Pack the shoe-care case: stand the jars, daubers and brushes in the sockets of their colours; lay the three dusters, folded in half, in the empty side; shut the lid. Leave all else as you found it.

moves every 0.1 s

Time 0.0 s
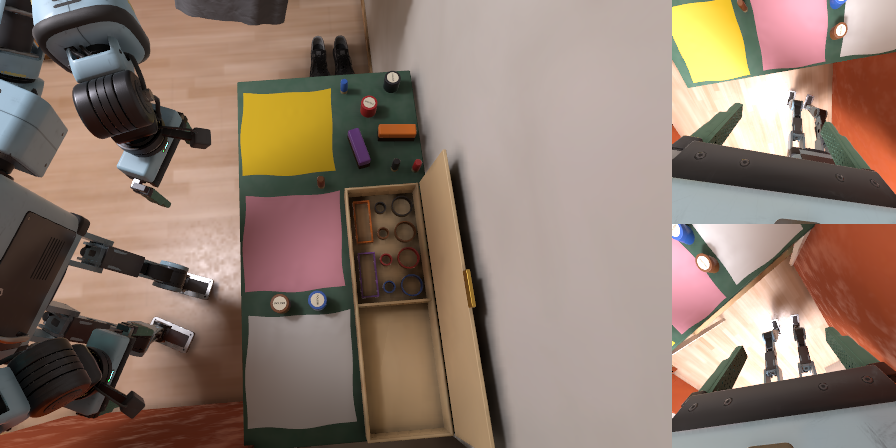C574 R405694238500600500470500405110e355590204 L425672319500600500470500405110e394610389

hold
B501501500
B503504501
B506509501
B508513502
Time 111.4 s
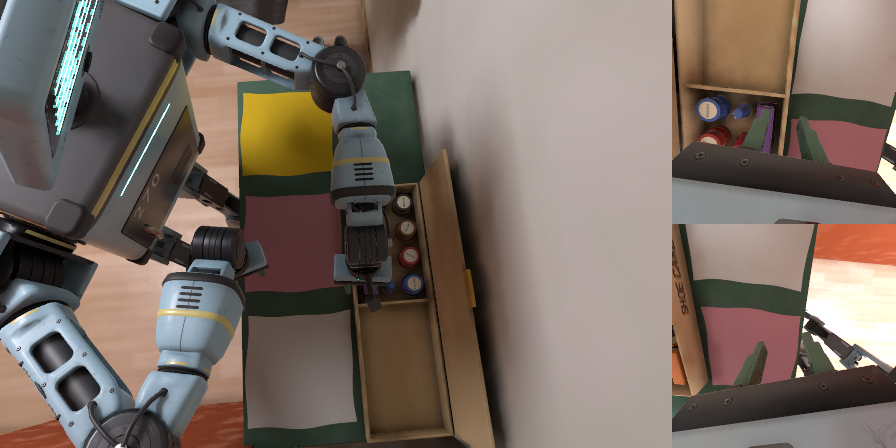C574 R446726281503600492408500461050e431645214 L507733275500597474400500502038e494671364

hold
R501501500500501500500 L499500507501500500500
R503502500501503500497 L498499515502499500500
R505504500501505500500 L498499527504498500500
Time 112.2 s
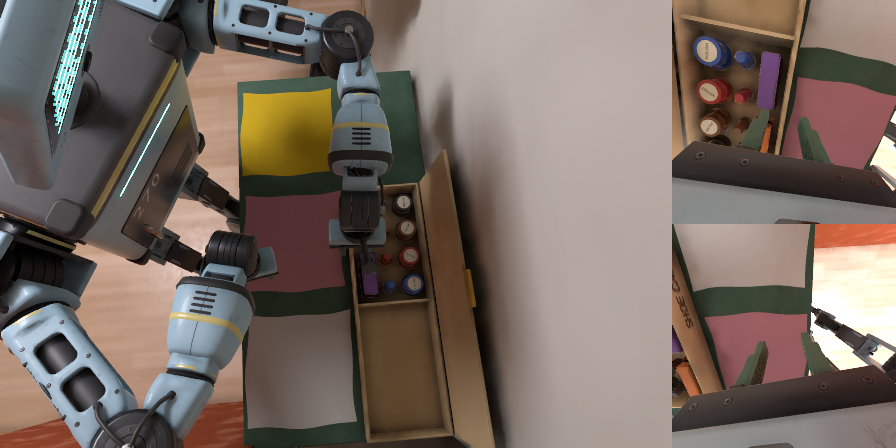C574 R451730281501600495403500475047e431649213 L505732299501599487400500496041e498668380

R510507500503509500496 L494498549508497501500e503491533
R510508500502508500500 L493499548508497501500
R511508501502508500500 L491499545507497501500
R511509501502507500500 L484502538506498501500
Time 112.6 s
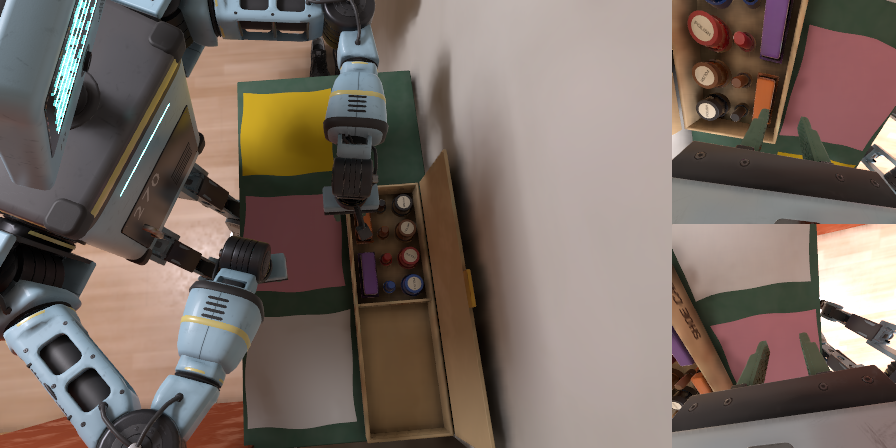C574 R456733282500600499401500488043e431652213 L501732319500600497400500492041e499665395

R512509501501505500500 L477505530504498500500
R513511502501502500500 L470509522502499500500
R513512504 L464512517e498504511
R514513504500501500500 L462513515e499504507
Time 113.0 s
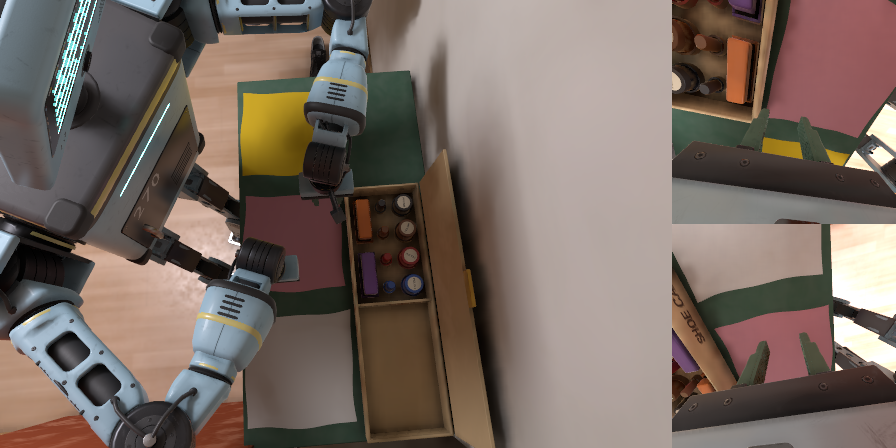C574 R461738283500600500400500491043e433655215 L487736328501600500400501491041e498667402

R514513503 L462512515
R513514503500500500500 L464514513
R512515502 L469516510
R509519502 L475520506
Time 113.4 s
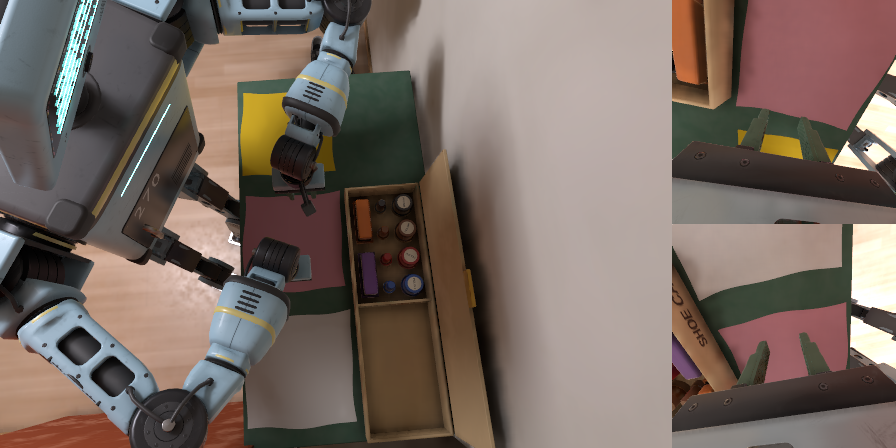C574 R467744284500600500400500491043e437660218 L473743333501600500400501491041e497671404

R506522501e505510507 L480523502
R504521500 L485524500
R503520500 L488522500
R501516500 L492517500
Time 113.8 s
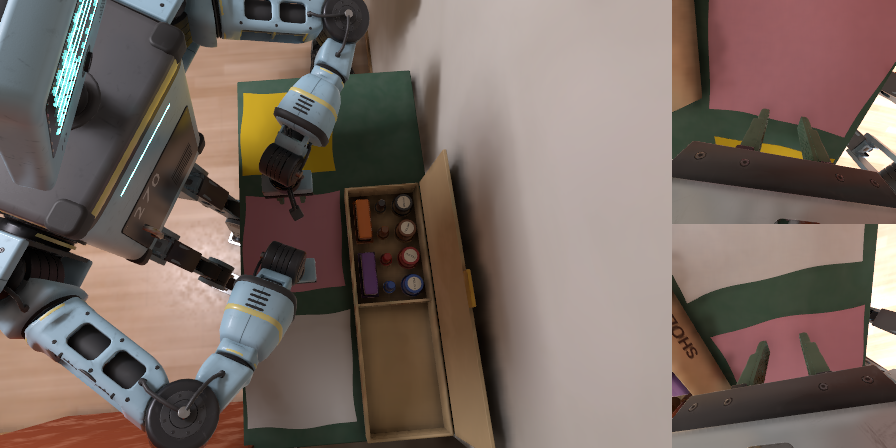C574 R468754284500600500400500491043e438665221 L467753333501600500400501491041e496678402

R500509500 L496511499
R501504500 L498505500
L499501500
hold
hold
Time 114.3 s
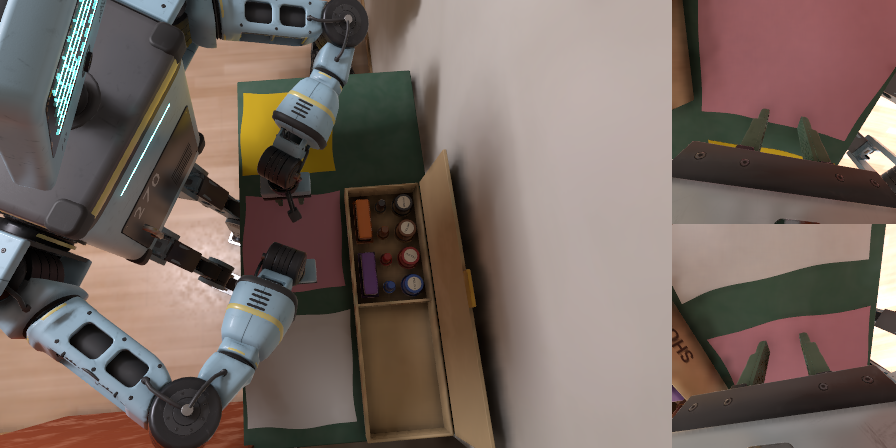C574 R469755284500600500400500491043e439666221 L466755333501600500400501491041e496680401

R499502500 L500502500500500501500
R499505500 L501505500
R499508500 L501509500
R498510500 L501511500
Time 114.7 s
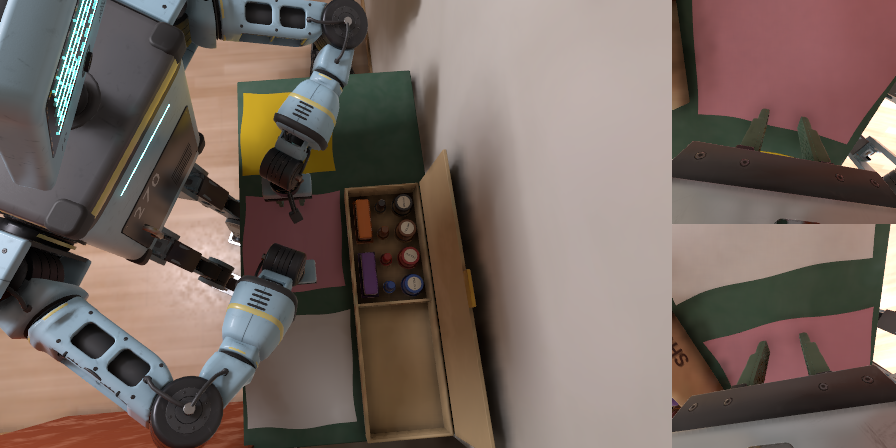C574 R468758284500600500400500491043e439668221 L466758333500600500400500491041e495681401

R498510500 L501510500
R499509500 L501509500
R499508501 L500507500
R500506500 L500506500
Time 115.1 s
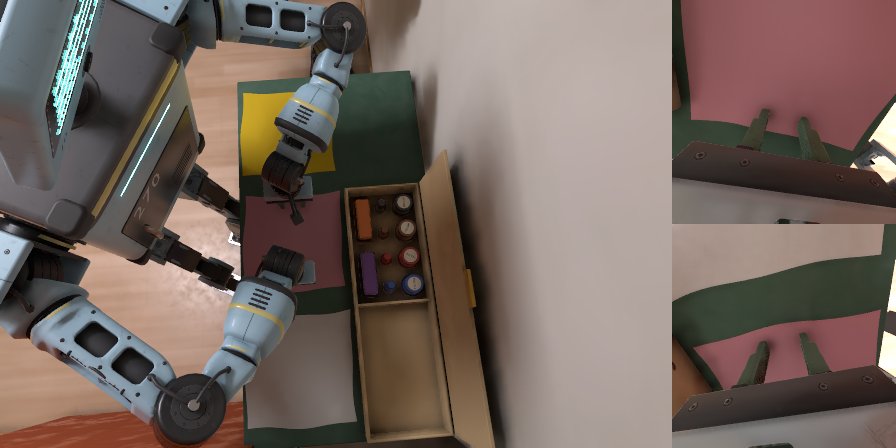C574 R467762285500600500400500491043e439670222 L467761333500600500400500491041e495684401

R500504500 L500505500
R500503500500500500497 L500504500
R500504500 Le501498499
hold
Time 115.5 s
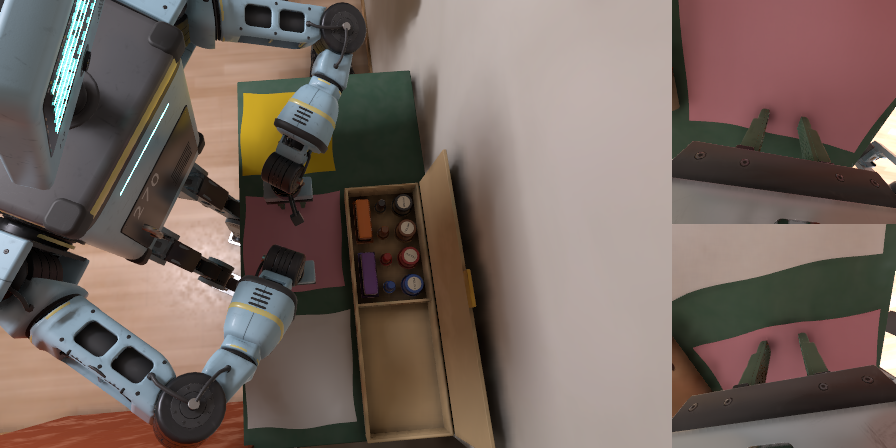C574 R468762285500600500400500491040e439671222 L467762333500600500400500491041e495683401

hold
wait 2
R500504499500499500490 L500502500500500501490
R500504499500499500490 L500502500500500501490
R500504499500500500490 L500502500500500501490
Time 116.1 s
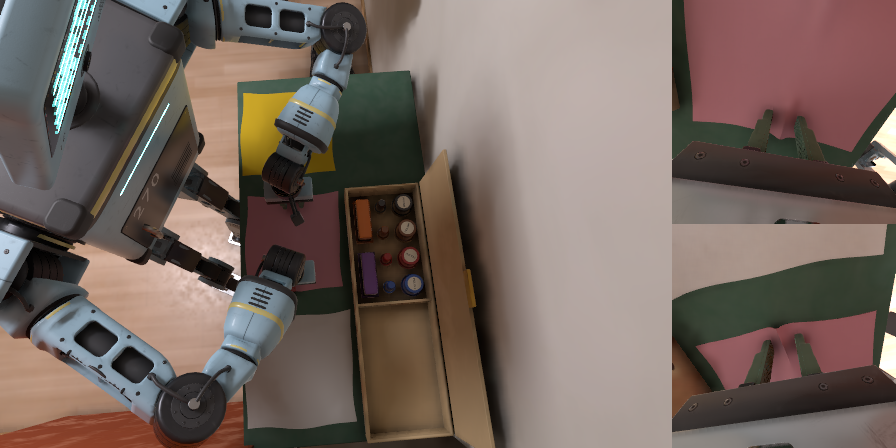C574 R468762285500600500400500490030e439671222 L467762333500600500400500491031e495683401

R500504499500500500490 L500502500500500501490
R500504499500500500490 L500502500500500501490
R500504499500500500490 L499502500500500500490
R500504499500500500493 L499502501499500500491
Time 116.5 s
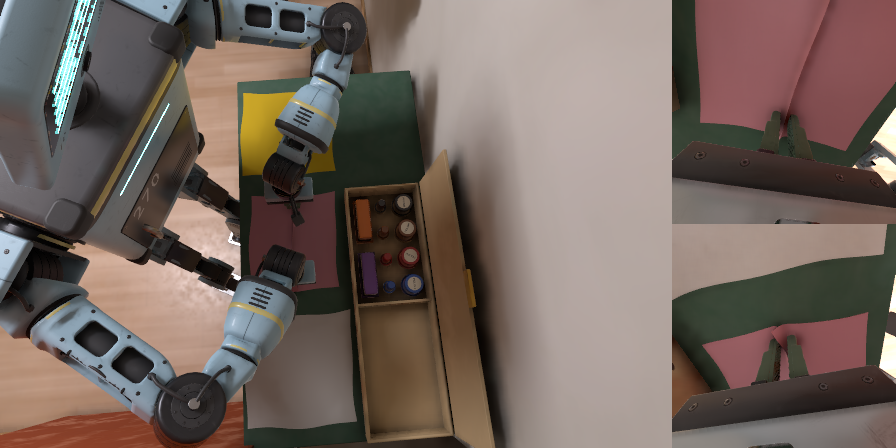C574 R468762285500600500400500491011e439671222 L467762333500600500400500491012e495683400

R500504499500500500494 L499502501500500501494
L500502501500500501500
L501502500500500500495
hold
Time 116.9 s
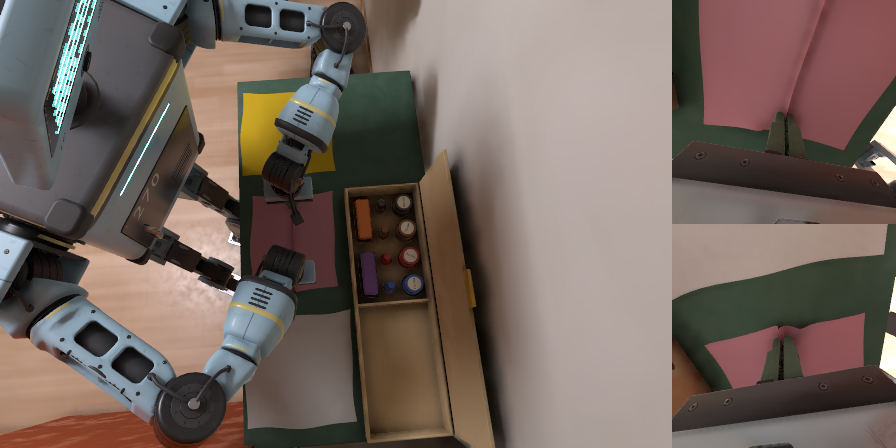C574 R468762285500600500400500490003e439671222 L467762333500600500400500491002e495683401

hold
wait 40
R500501499 L500500500
R500498499500501501500 L500497500500501500500
R500492500500502500495 L501492500500502500500
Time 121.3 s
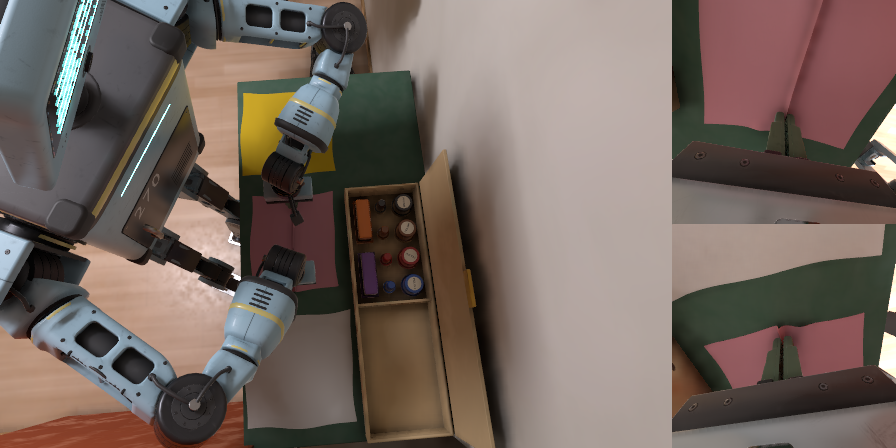C574 R468761284500600500400500491002e439671222 L467761333500600500400500492002e495683401

R500486500500503500500 L501486500500502500500
R500483500500503500500 L500482500500502500500
R500480500500503500500 L499480500500503500500
R500478500 L500479500500503500500
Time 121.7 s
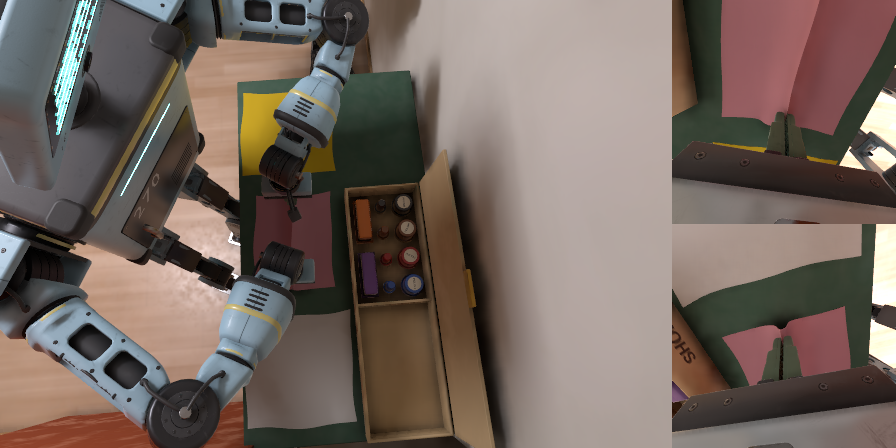C574 R468753284500600500400500496002e438666220 L467753333500600500400500496002e496679402

R500477500499502500500 L501478500500503500500
R502476500498502499500e501482500 L501476499499502499500
R503475499498501499500e501481501 L501475499498501498500
R503474499497500498500 L502474499497500498500
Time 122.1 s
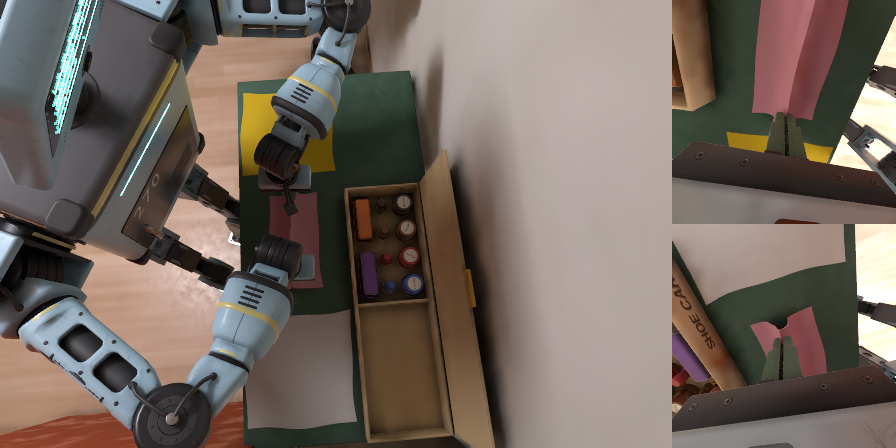C574 R469742284502600497400502497002e438659220 L467742333502600497400502498002e497673403

R503473499497500498500 L502473499497499498500
R503473499496499497500 L502473499497499497500e502482504
R504473498496499497500 L503473498497499497500e501481503
R503476498497500498500 L503476498497499497500
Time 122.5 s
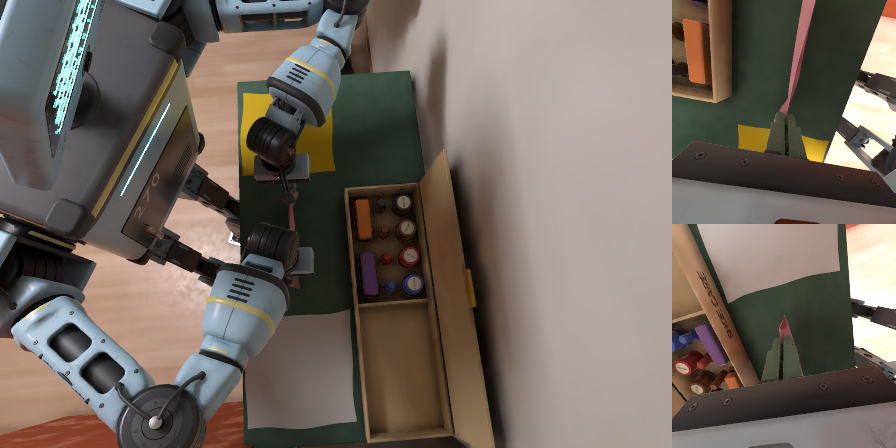C574 R470730283507599492400506496002e438651220 L468730332507599492400506496002e497666405

R503480499498500498500 L502480499497500498500
R502487499498500498500 L501487499498500499500
R501491499 L500491499499500499500
R501496500
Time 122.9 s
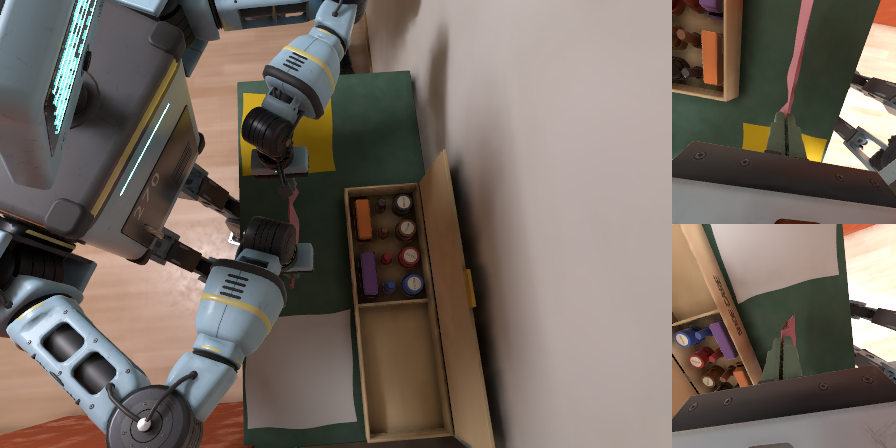C574 R471724283509599490400508496002e437647221 L469724332509599490400508496002e497662406

hold
hold
hold
hold
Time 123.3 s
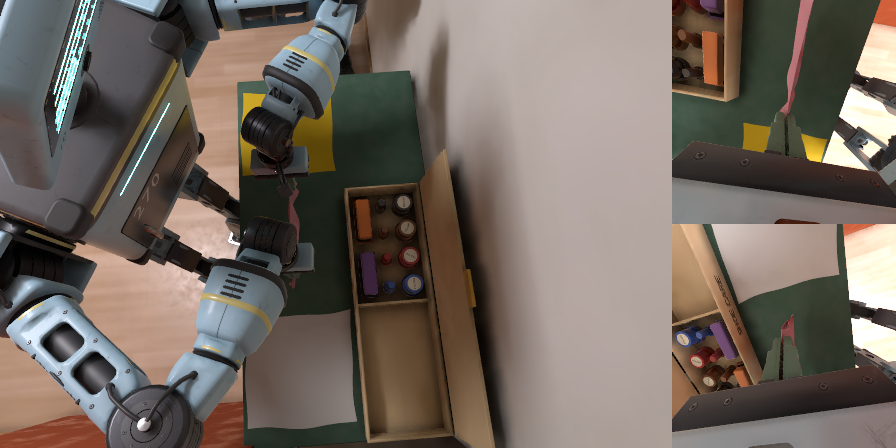C574 R471724283509599490400508496002e437647221 L469724332509599490400508496002e497662406

hold
hold
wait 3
R502498499 L502498499
R505496497500499499500 L505496498500500499500
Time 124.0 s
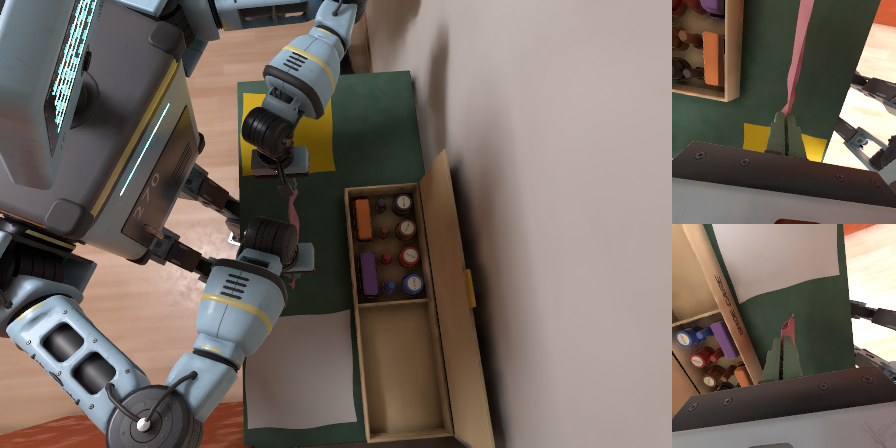C574 R471724283509599490400508496002e437646221 L469724331509599490400508496002e497662406

R509492495500499498500 L509493496500499498500
R513489494501499497500 L512490493499499497500
R518487491501499497500 L516487490499499496500
R522485487501499496500 L520485487499499496500
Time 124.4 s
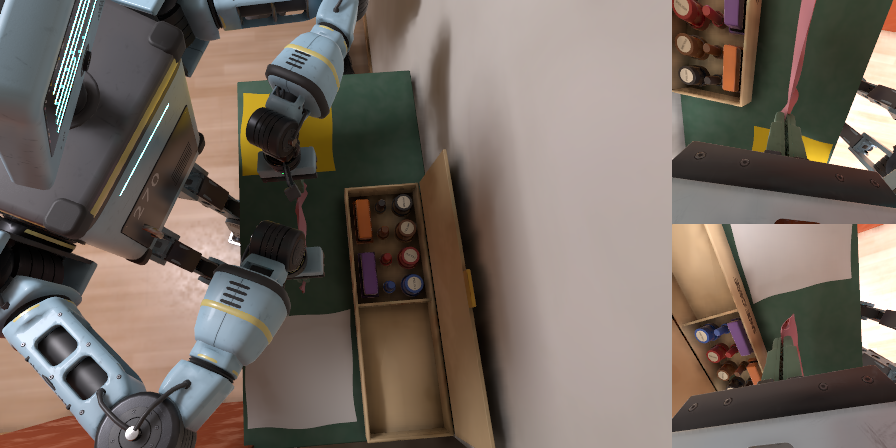C574 R478719280513599491401513494002e435645219 L475719328514598489401513494002e497659405

R527485482501499495500 L525485483498500495500
R530486479500499494500e493492494 L529487479498500494500
R533489475500499494500 L532490475498499494500e502491485
R534492472500499494500 L533492472498499494500e502493482
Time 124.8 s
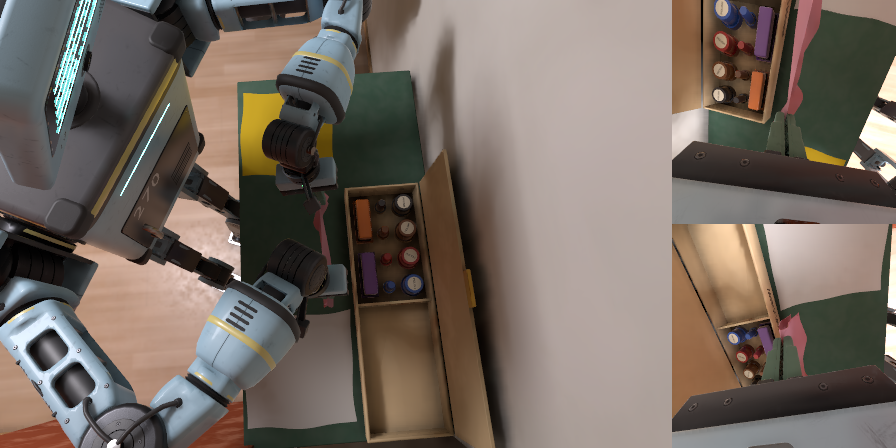C574 R492713270521597492402521493002e432642216 L488713318521597486402521493002e498655400

R535495469499499494500 L534495469497500493500e502497480
R536498467499500494500 L535498467497500493500e502500478
R537499466499500493500 L537499466497500493500e501501476
R536499466499500493500 L536499466497501493500e500501476
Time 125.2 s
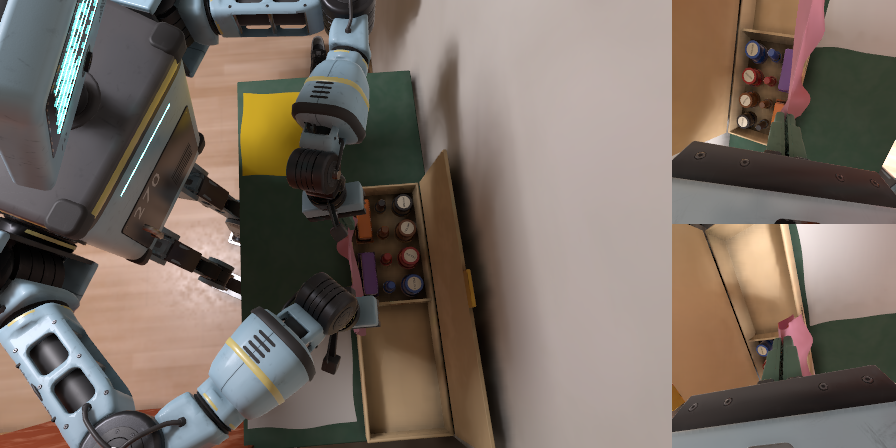C574 R507712256530595491405530492002e431644214 L503712304530594483405529492002e499655390

R535500466498500494500 L534501466498501494500e499502475
R534500466499500494500 L533501466498500494500e499503473
R532500467499500494500 L532500466497500494500e498503472
R529502466499500495500 L530501466497501494500e496504472
